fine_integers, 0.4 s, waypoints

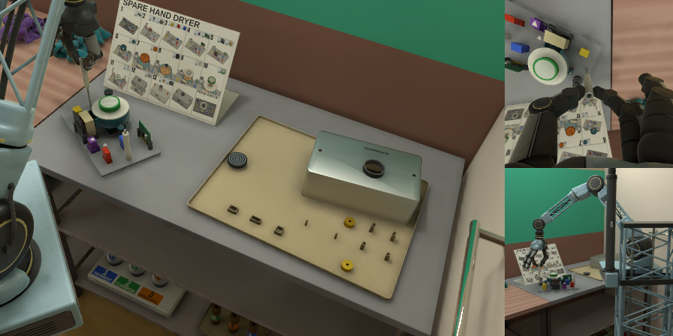R 350 632 1030, -3 4 -100, -50 87 5, 10, tips 0 -18 175, 30 95 176, 0 16 177, -30 98 176. Base. Camera 196 -561 1823, 37 59 -72, 89 -44 9
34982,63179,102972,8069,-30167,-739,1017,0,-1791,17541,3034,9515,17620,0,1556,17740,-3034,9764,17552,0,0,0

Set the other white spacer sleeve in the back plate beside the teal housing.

34964,63059,99453,8042,-30127,-511,0,0,-1139,17321,3034,9505,17627,0,546,17350,-3034,9726,17570,16,0,-10
